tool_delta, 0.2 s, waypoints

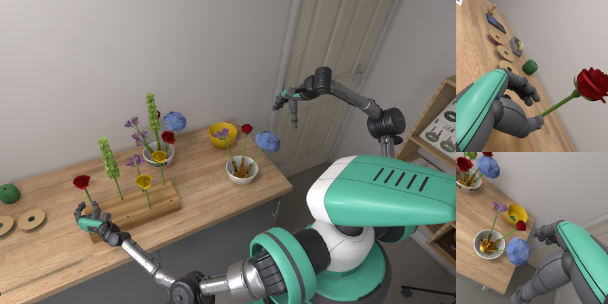R 240 605 835, 0 100 0, -47 0 88, 96, tips 15 -12 123, 21 106 124, 4 106 125, -13 107 122, -28 104 102. L -505 949 662, -33 12 94, 94 -1 34, 22, tips 15 -28 125, 24 -65 126, 7 -66 126, -10 -40 66, -21 -39 60. Base. Camera 1091, 3 69 72, 100 -5 0

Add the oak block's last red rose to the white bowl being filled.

R500499499 L500501501501500500500t500500500r500500500l499500499 B500500501
